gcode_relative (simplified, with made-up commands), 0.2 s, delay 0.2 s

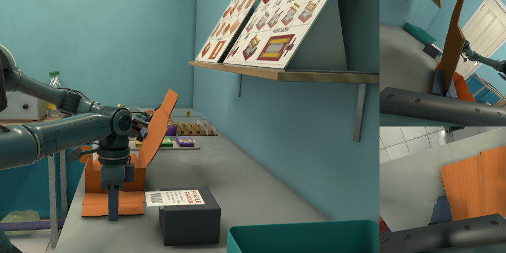R 449 -277 12, -1 -4 -100, 3 100 -4, 0. L 551 92 107, -1 -100 -1, -91 1 41, 2. Base. Camera 460 -1040 361, 19 96 -19, 98 -19 4

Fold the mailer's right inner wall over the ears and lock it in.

T1 G91 G1 X-0.1 Y-5.1 Z15.6 A3.6 B-0.2 C0.2 S40.0
T2 G91 G1 X0.0 Y0.0 Z0.0 A0.0 B0.0 C0.0 S0.0
